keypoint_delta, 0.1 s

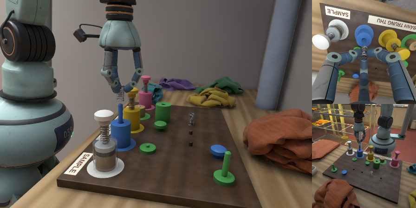R -82 120 497, 0 100 0, 48 0 87, 14, tips 0 -14 146, 13 7 146, -14 8 146. Base. Camera 297, 1 31 95, 100 -4 0

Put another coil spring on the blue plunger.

R500506500507500512493500488t500508497i491495495m510495495 B500500500
